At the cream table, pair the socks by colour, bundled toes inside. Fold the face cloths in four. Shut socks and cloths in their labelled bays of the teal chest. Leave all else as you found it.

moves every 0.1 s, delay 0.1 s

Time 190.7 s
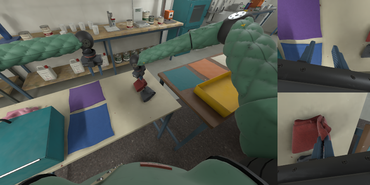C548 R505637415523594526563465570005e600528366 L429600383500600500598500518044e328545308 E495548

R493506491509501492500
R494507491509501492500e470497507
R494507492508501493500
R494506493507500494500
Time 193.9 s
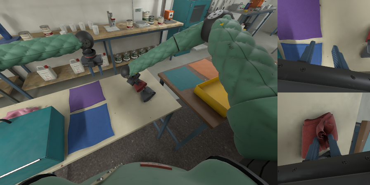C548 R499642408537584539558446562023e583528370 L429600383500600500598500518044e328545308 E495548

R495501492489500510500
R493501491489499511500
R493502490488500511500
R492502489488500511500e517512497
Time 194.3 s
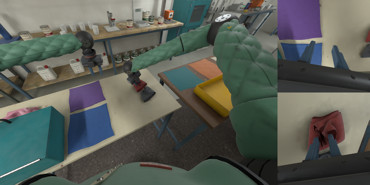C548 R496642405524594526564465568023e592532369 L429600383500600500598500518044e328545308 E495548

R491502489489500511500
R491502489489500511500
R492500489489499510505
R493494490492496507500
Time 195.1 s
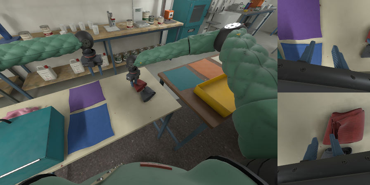C548 R489638398501600501563498578030e602537366 L429600383500600500598500518044e328545308 E495548

R498477493499488501504e499490499
R498481493499486500500e499489499
R498481493500484500500
R498482492500484500500
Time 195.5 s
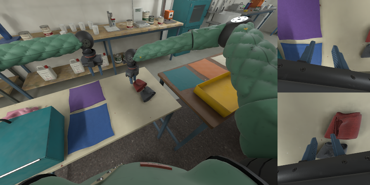C548 R487627395500600500548500588034e603532365 L429600383500600500598500518044e328545308 E495548

R499482492500485500504
R499482491500485500500
R500484490500484500500
R500484490500484500500
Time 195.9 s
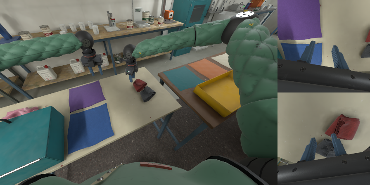C548 R486619392500600500527499596038e604528364 L429600383500600500598500518044e328545308 E495548

R501485489500485500503
R501485488500484500500
R501487489500485500500e502492498
R501489489499486500500
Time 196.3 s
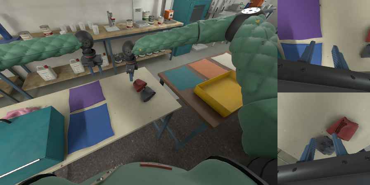C548 R486613388500600501504499600041e605525363 L429600383500600500598500518044e328545308 E495548

R501491490499488500500
R501494492500491500500
R501495494500493500503
hold
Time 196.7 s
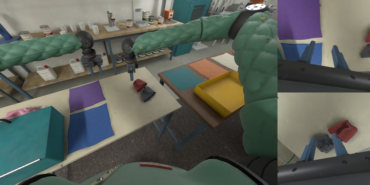C548 R486609384500600500486500599041e606523363 L429600383500600500598500518044e328545308 E495548

hold
hold
hold
hold
B499500504
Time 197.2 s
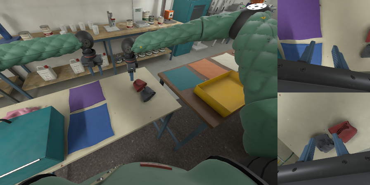C548 R486608384500600500483500598044e606522362 L429600383500600500598500518044e328545308 E495548

B497502515
B494504532
B491506547
L498500498 B489507559
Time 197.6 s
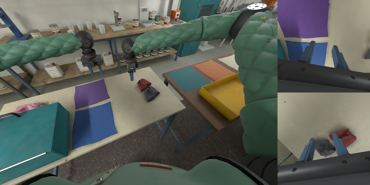C548 R486608383500600500483500599044e608522361 L429600382500600500598500518044e329545310 E495548

B487508568
B487509568
B487509567
B489508561
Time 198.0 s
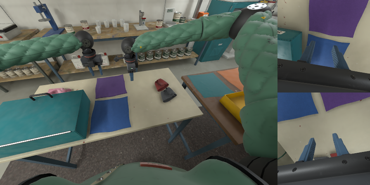C548 R486608384500600500483500599044e611522360 L429600383500600500598500518044e331545313 E495548

B491506548
B494504533
hold
hold
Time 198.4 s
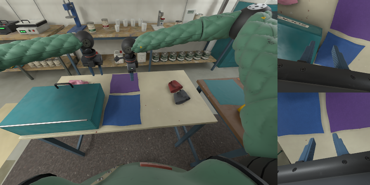C548 R487608384500600500483500599044e608523362 L430600383500600500598500518044e330545309 E495548

hold
hold
hold
hold
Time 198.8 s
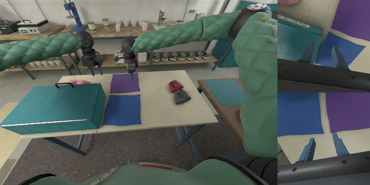C548 R486608384500600500483500599044e606522362 L429600383500600500598500518044e328545308 E495548

hold
hold
B500500500
hold
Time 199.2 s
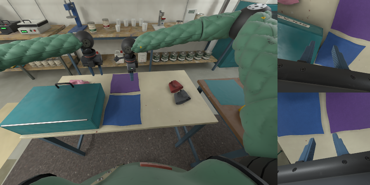C548 R486608384500600500483500599044e606522362 L429600383500600500598500518044e328545308 E495548

hold
hold
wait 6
R503500500500502500500 L504500497
R504500500500505500500 L508500494
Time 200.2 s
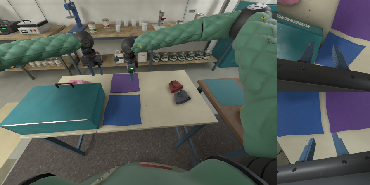C548 R486608384500600500483500599044e606522362 L429600383500600500598500518044e328545308 E495548

R507501501500508500500 L513500491500501500500
R509501502500510500497 L517500489
R511502503500513500500 L520501486500501500500
R512502503500515500500 L522501484500502500497
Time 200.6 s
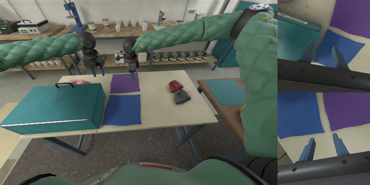C548 R488608385500600500493500600044e608522362 L434600380500600500599500517044e329545309 E495548

R512503503500515500500 L523501484
R511503502501515500500 L523501484500501500500
R510504502501515500500 L523502484500501500500
R510504502500515500500e505499498 L523502483500502500500e511498511
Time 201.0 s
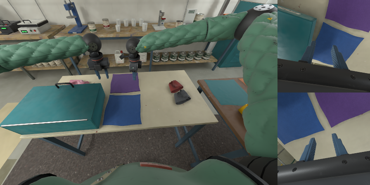C548 R493609386500600500515500599041e612523360 L442601373500600500599500515041e332546313 E495548

R509504502500515500500 L523501483
R508504501500516500497 L522501483500501500500
R508506500500516500500 L522502483500502500500
R507506500500515501500 L522502483
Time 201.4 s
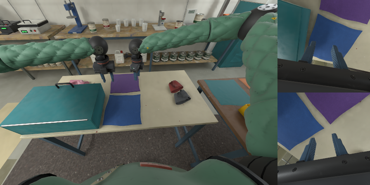C548 R496611387500600500538500593041e614523359 L452601367500600500599500513041e336545318 E495548

R506506500501515501500 L522502483500501500500
R505506500501515500500 L522503483500501500497
R504506500500515500500 L521503483500502500500
R503506500500515500500e498500501 L521503482e515499512
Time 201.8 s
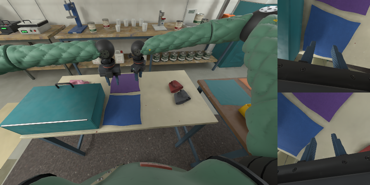C548 R498613388500600500557500582038e616524358 L461602360500600500599500511041e341546323 E495548

R503506499500515500500 L521503482500501500500
R501506498500514500500 L521503482500501500500
R501508498500514501500 L520506482500501500500
R500509497500514501500 L521509482500502501500
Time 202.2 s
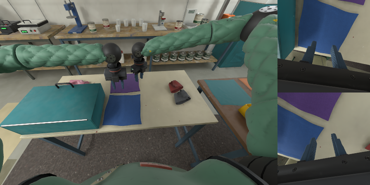C548 R499616388500600500574500568038e616524358 L469603353500600500600500509038e347546329 E495548

R501511496499513501500 L520512482
R500512495499513501500 L520515482500501501500
R500513493500513501500 L520519481500501501500
R500514491500513501500 L520522481
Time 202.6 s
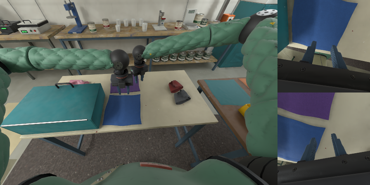C548 R499620387498600499586502552038e617526359 L478608345498600500600502507038e354548335 E495548

R500515491500513501500e498507502 L519523482500501501500e519512515
R500516491500513501497e498506502 L519525481e521512515
R500516490500512501500 L519527481500501501500
R500518489500513501500 L519529481500502500500
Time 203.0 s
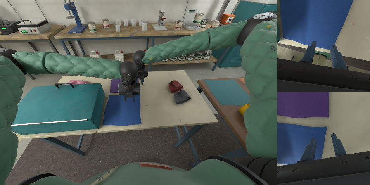C548 R499626383497600500594503534038e617529359 L486617338497600500600503506038e363553342 E495548

R499518488500513501500 L519530481500502500500
R498519487499513501500 L518532480500501501500
R498518488499512501500 L517529482500501501500
R499516490500510500500 L514525485
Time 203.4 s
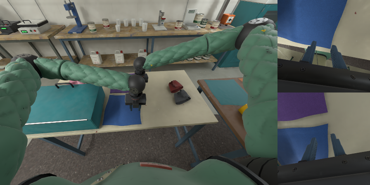C548 R499634379495600500599505515035e617533359 L494630330495600500600505504038e373563347 E495548

R499512492500507500500 L510519488
R498508494500505501500 L507514491500501500500
L504507495
R500502498500501500500 L501503498
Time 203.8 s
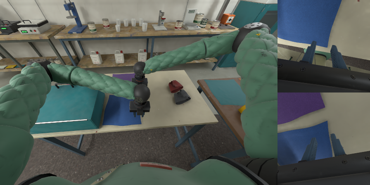C548 R498639376495600500600505504035e616536360 L499638325495600500600505503038e380569349 E495548

hold
hold
hold
hold
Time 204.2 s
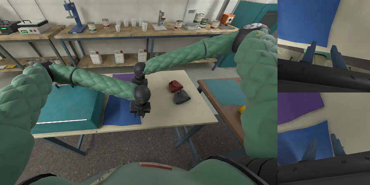C548 R498639375495600500600505503035e616537360 L499639325495600500600505503038e380570349 E495548

R498500499 L499501499
R497500499
L498501498
hold
hold
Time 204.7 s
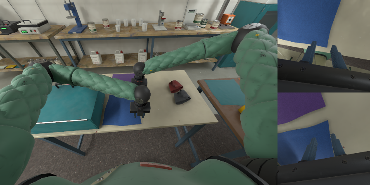C548 R498639375495600500600505503035e616537360 L499639325495600500600505503038e380570349 E495548

L500501499
R499503499 L500503499
R499506499e497501502 L500506499e501500500
R500510500 L499509499500500501500
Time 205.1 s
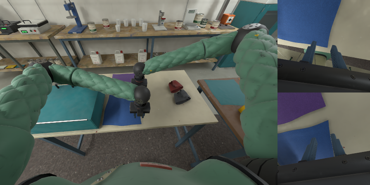C548 R497640375495600500600505503035e616537360 L499640325495600500600505503038e380570349 E495548

R500512501 L499512498
R500515501500500501500 L499516498500499501500
R499516501 L499517498
R500516501 L500516498500500501500
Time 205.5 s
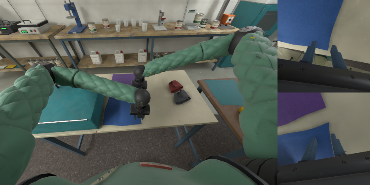C548 R498645376494600500600506503035e615539361 L498645324493600500600507503038e381572349 E495548

R500514501500500501500 L500513498
R500511500 L499510498
R500507499 L499508498
R499503499501500500500
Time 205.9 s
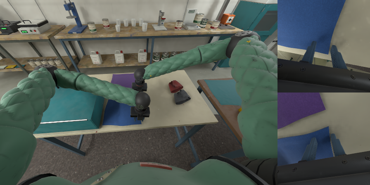C548 R498651377493600499600507503035e615543361 L498651324493600500600507503038e381576349 E495548

hold
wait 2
R500501499 L500501499
R500502499 L500502499
R499503499 L499503499
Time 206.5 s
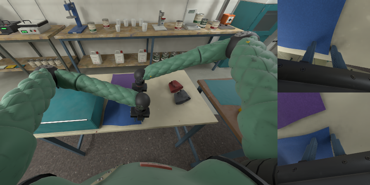C548 R498651377493600500600507503035e615544361 L498651324493600500600507503038e381577349 E495548

R499503500 L499503500
R499503499 L499503500
R500504499 L500503499500500500497
R500504499 L500504499
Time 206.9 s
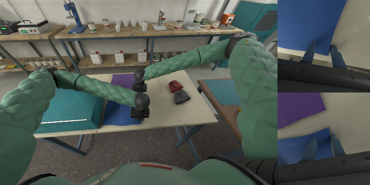C548 R497652377493600500600507503035e614545362 L498652324493600500600507503038e381577348 E495548

hold
R499503499500500500493 L499504499500500500494
R497503499 L497504499
R496503499500500500490 L496503499500500500493
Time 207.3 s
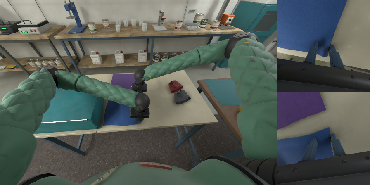C548 R497652377493600500600507503035e614545362 L498653324493600500600507503029e381578349 E495548

R495503499500500500493 L495503499
R495503499500500500490 L495503499500500500494
R496503499 L495502499
R496503499500500500494 L495503499500500500494
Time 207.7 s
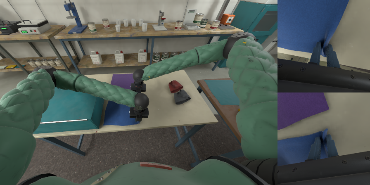C548 R496652377493600500600507503016e613545363 L497652324492600500600508503016e380577348 E495548

R495503498 L495503498
R496502498500500500495 L496503498500500500495
R498503499499500500495 L497503499500500500495
L498503499
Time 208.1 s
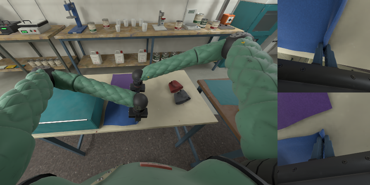C548 R494652377493600500600507503006e611545363 L495652324492600500600508503007e378577347 E495548

hold
hold
R500502499501500500490
hold
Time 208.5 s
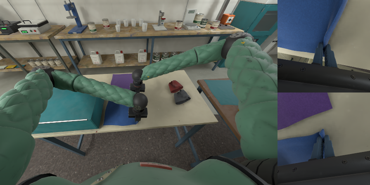C548 R494652377493600500600507503005e611545363 L495652324492600499600508503007e378577347 E495548

R499503499500500500500 L499502498
hold
L499503499
hold
hold
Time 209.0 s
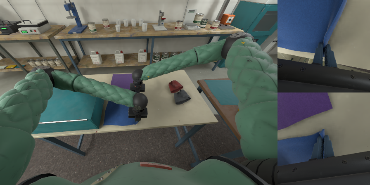C548 R494652377493600500600507503005e611545363 L495652324492600499600508503007e378577347 E495548

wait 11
R501501499500500501500 L500501499
R502500499500500502500 L502500499500500501500
R505497499500500503500 L504497499500500503500
R508495500500500504500 L507495499501500504490
R512495501500500504500 L511495500501500504500
